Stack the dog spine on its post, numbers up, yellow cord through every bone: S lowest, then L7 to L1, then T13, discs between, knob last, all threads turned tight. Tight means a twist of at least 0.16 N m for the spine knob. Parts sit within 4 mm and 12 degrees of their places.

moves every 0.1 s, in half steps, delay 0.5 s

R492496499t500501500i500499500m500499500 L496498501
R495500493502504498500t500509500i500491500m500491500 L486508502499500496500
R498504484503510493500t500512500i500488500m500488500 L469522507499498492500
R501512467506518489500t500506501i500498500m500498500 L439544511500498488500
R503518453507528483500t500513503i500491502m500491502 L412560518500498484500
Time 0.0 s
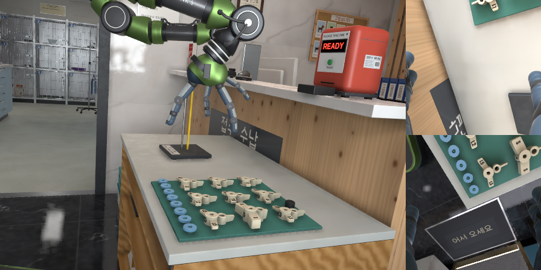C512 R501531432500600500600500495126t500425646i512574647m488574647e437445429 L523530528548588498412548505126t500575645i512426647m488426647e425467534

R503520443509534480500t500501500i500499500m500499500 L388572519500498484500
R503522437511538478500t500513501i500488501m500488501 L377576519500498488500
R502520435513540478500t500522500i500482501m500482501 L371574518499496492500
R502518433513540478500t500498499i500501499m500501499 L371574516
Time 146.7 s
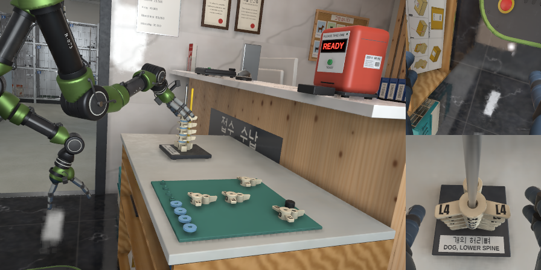C512 R483551585566569529546492412119t500431647i512568648m488568647e418532478 L379642551522597510412524459126t500575645i512426647m488426647e320531524

R456484476500502500500t500504500i500496500m500496500
R432480452501506504500t500512500i500488500m500488500
R424480425503512508500m500488500
R444494397504522516500t500510500i500489500m500489500
R477508378505532521500t500510500i500489500m500489500
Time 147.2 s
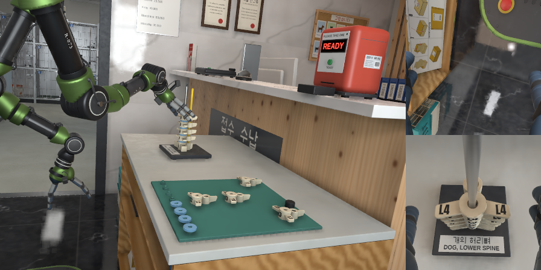C512 R483551585566569529546492412126t500425646i512574647m488574647e418532478 L379642551522597510412524459126t500575645i512426647m488426647e320531524

R504520366506538525500t500511500i500489500m500489500
R517526362506542527500t500510500i500489500m500489500
R521530361506542527500t500510500i500489500m500489499
R521530361506544527500t500510497i500489495m500488494
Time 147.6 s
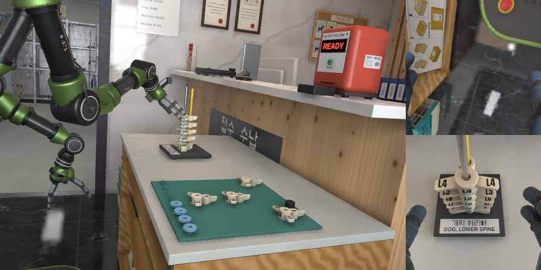C512 R473549578566570527543494410109t500436646i512563647m488562647e413535472 L379642551522597510412524459126t500575645i512426647m488426647e320531524

R521530361506542527500t500510494i500489491m500488490
R521530361506542527500t500512488i500487485m500487485
R521530361506542527500t500513486i500489488m500489489
R521530361506544527500t500512489i500489492m500489493
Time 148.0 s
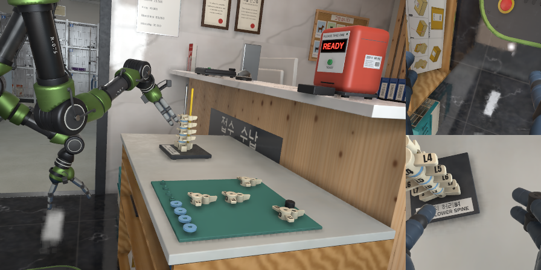C512 R473552557560578517525502403086t500447646i512550647m488550647e409539459 L379642551522597510412524459126t500575645i512426647m488426647e320531524

R521530361506544527500t500511494i500490497m500491498
R521530361506542527500t500501498i500499499m500500499
R521530361506542527500t500509496i500493498m500494498
R523530361506542527500t500503499i500498499m500498499
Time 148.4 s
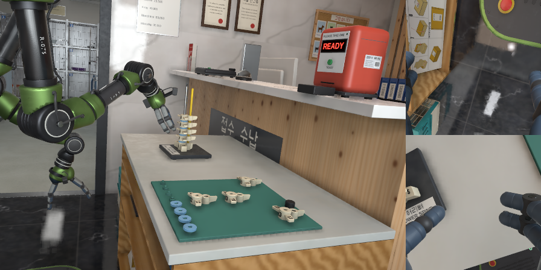C512 R476556537551586509504508400060t500459641i512537639m488536637e404542447 L379642551522597510412524459126t500575645i512426647m488426647e320531524

R523530361506542527500t500510496i500492498m500492498
R523530361506542527500t500501502i500499501m500499501
R521530361506542527500t500504499i500497499m500497499
R521530361506542527500t500497502i500502501m500502501
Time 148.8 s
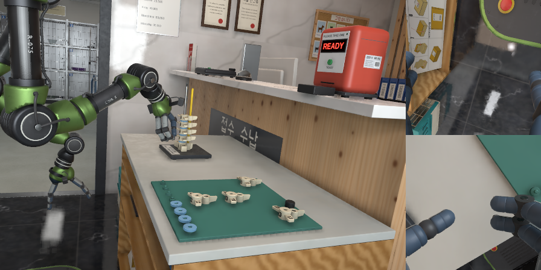C512 R480562512537593501476511403038t500471630i512526631m488526631e398542438 L379642551522597510412524459126t500575645i512426647m488426647e320531524

R521532361506542525500
R523534361506540525500
R523536361503532522500
R522538365502526516500
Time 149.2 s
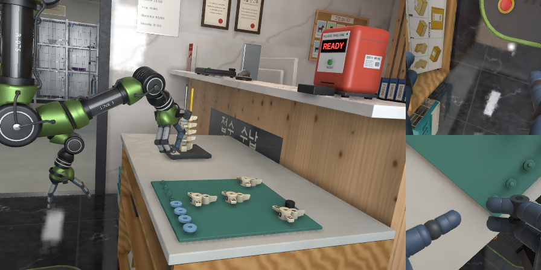C512 R483567490521598499453509412026t500478628i512521630m488521630e392542435 L379642551522597510412524459126t500575645i512426647m488426647e320531524

R517536386500516510500
R513528413499510506500
R507520442
R505512465
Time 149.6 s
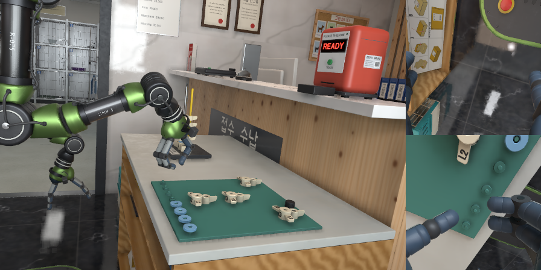C512 R486572470508600499436505424029t500476629i512522630m488522630e390542437 L379642551522597510412524459126t500575645i512426647m488426647e320531524

R501506482
R501502492
hold
hold
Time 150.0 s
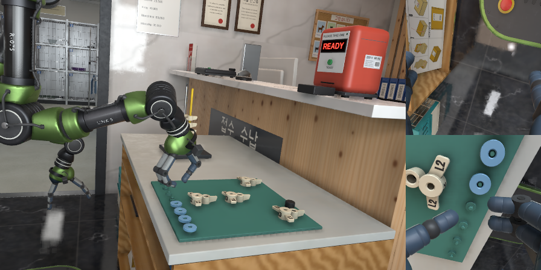C512 R489578450500600500427500432030t500476629i512523630m488522630e392542439 L379642551522597511412524459126t500575645i512426647m488426647e320531524

hold
hold
hold
hold
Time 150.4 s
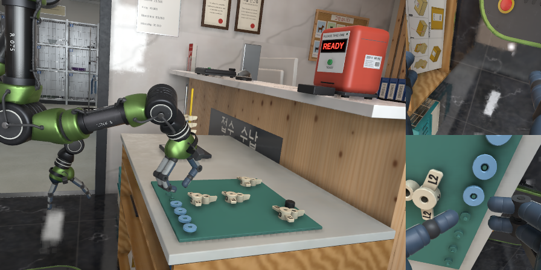C512 R490579447500600500427500432030t500476629i512523630m488522630e393542439 L379642551522597511412524459126t500575645i512426647m488426647e320531524

R500500502
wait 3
R498518498
R498538498
R498552498
R500550498
R500540498
R498530498
R498518500
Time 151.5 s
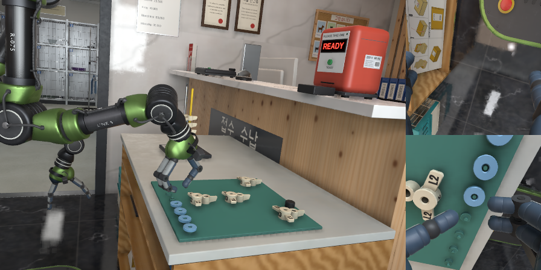C512 R490580447500600500427500432030t500476629i512523630m488522630e393542439 L379642551522597511412524459126t500575645i512426647m488426647e320531524

hold
hold
Rt500504500i500496500m500496500
Ri500495500
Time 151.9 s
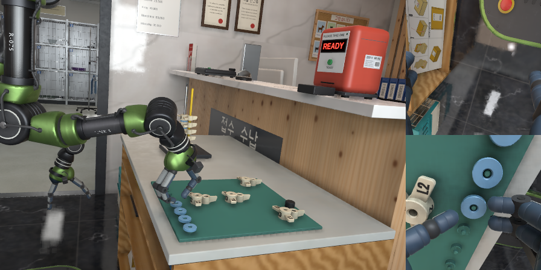C512 R490588446499600500427499432030t500476629i512523630m488522630e392542439 L379642551522597511412524459126t500575645i512426647m488426647e320531524

Rt500505500m500495500
Rt500505500i500495500m500495500
Rt500505500i500495500m500500501
Rt500499500i500495500m500501500
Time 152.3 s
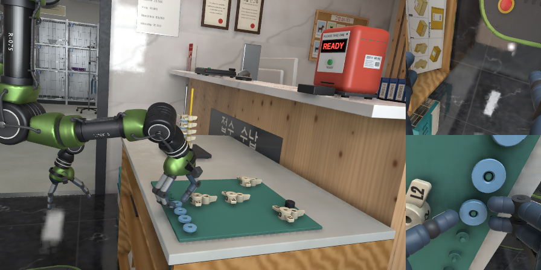C512 R490590446500600500427500432030t500476629i512523630m488522630e391542439 L379642551522597511412524459126t500575645i512426647m488426647e320531524

Rt500501499i500500499m500499499
Rt500503498i500498498m500497498
Rt500503499i500500499m500497499
Rm500498500
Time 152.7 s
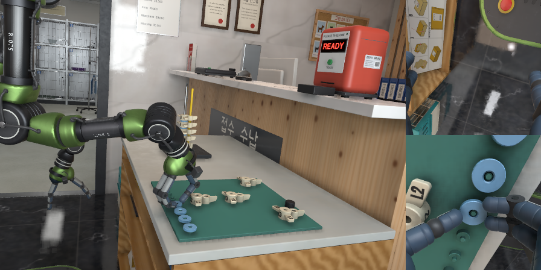C512 R490590447500600500427500432020t500481629i512517630m488519631e391542439 L379642551522597511412524459126t500575645i512426647m488426647e320531524

Rm500498500
Ri500499500
Rt500502500m500497499
Rt500502499
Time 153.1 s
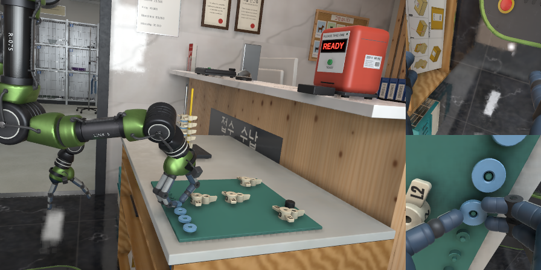C512 R490590447500600500427500432019t500481629i512516630m488519630e391542439 L379642551522597511412524459126t500575645i512426647m488426647e320531524

Ri500498499
R500494500
R500480500
R501454506500498500500
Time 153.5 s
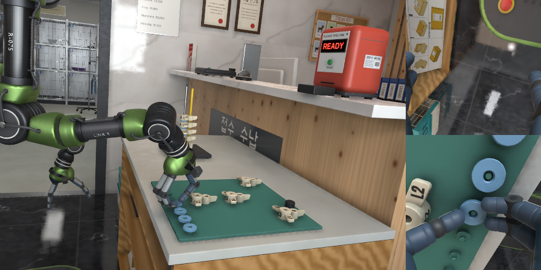C512 R490590447500600500427500432017t500483629i512516630m488518631e391542439 L379642551522597510412524459126t500575645i512426647m488426647e320531524

R500424514500496498500
R498406539500490498500
R495404574502482498500
R494412604502474498500
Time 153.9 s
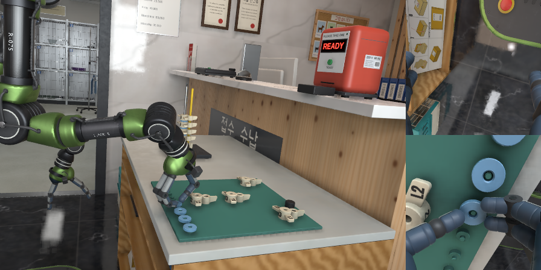C512 R490590447500600500427500432017t500483628i512516630m488518631e391542439 L379642551522597511412524459126t500575645i512426647m488426647e320531524

R492420623502468498500
R494424630502466498500
R494426632502466498500
R494426632502466498500
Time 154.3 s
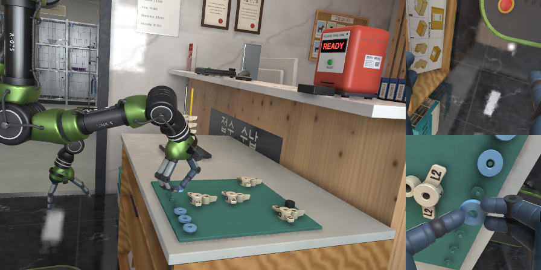C512 R490578450501600500429500430017t500482628i512516630m488518630e392542439 L379642551522597511412524459126t500575645i512426647m488426647e320531524

R494426632502466498500
R492426635502466498500
R492426635502466498500
R492426635502466498500
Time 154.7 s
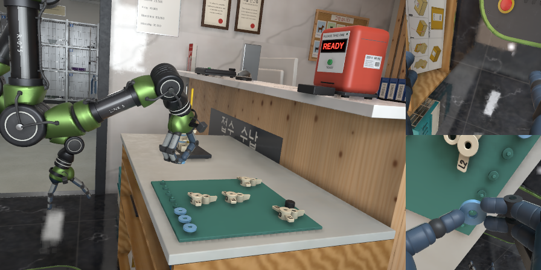C512 R489565469502600500441501419017t500482628i512516630m488518630e398542439 L379642551522597511412524459126t500575645i512426647m488426647e320531524

R492426633502466498500
R494426632501466496500
R492426633501466496500
R492426633502466498500
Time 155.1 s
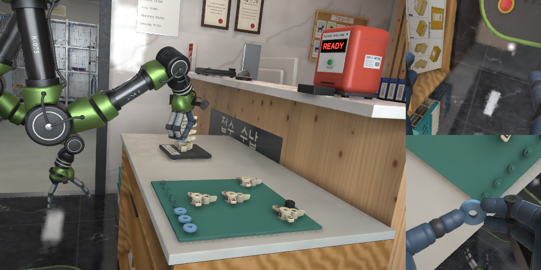C512 R488554490504600501458502409017t500482628i512516630m488518630e409542443 L379642551522597511412524459126t500575645i512426647m488426647e320531524

R492426633502466498500
R492426633502466498500
R492424633501466496500
R492426633501466496500
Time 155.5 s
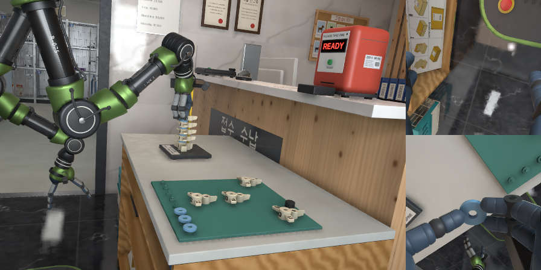C512 R487544509505600501473503404017t500482628i512515630m488518630e421538453 L379642551522597511412524459126t500575645i512426647m488426647e320531524

R492428633503466495500
R492434635504468497500
R491442639502468498500
R491454641502470498500
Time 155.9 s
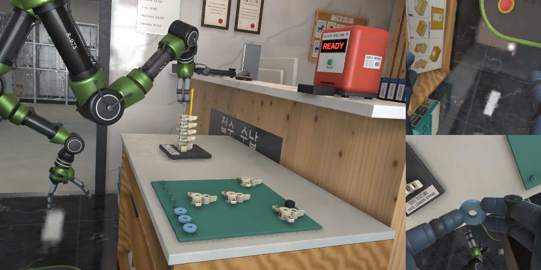C512 R486531533506600503494503400017t500482628i512515630m488518630e431532468 L379642551522597510412524459126t500575645i512426647m488426647e320531524

R491464643501472496500
R494474630504476497500
R494484608504480497500
R494490578
